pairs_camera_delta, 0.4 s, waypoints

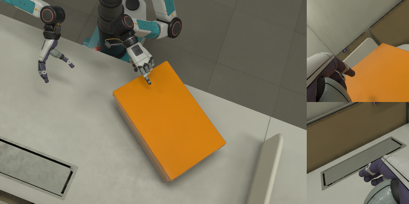R -373 -115 1367, 47 78 41, -84 54 -6, 93, tips 15 -10 122, 21 103 119, 4 105 123, -13 106 119, -28 102 98. L -45 -108 1439, 19 69 70, -52 -53 67, 65, tips 15 10 122, 15 -103 119, 7 -37 87, -9 -32 79, -18 -32 71. Camera 2278, 9 -33 -94

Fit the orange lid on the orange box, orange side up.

R: position x=-1 y=-2 z=+1 rotation rx=+0.1 ry=-0.1 rz=-0.1 thumb thumb_x=+0 thumb_y=+0 thumb_z=+0 index index_x=+0 index_y=+0 index_z=+0 middle middle_x=+0 middle_y=+0 middle_z=+0 ring ring_x=+0 ring_y=+0 ring_z=+1 little little_x=+0 little_y=+0 little_z=+0 | L: position x=+19 y=+35 z=+11 rotation rx=-0.1 ry=-0.1 rz=+0.0 grip=-1 thumb thumb_x=+0 thumb_y=+0 thumb_z=+0 index index_x=+0 index_y=+1 index_z=+0 middle middle_x=+0 middle_y=+0 middle_z=+0 ring ring_x=+0 ring_y=+0 ring_z=+0 little little_x=+0 little_y=+0 little_z=+0
